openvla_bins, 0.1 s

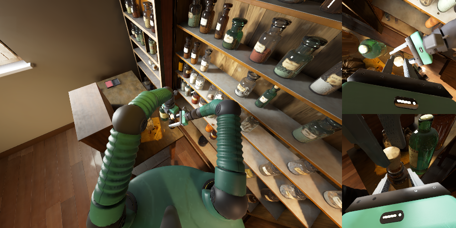R 0 66 915, -81 30 51, 4 -83 56, 56. L 12 6 831, 13 44 89, 72 58 -39, 31. Base. Camera 848, 0 -56 -83

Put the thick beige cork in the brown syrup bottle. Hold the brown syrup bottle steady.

128 128 128 128 128 128 118 128 128 128 128 128 128 45 128 128 128
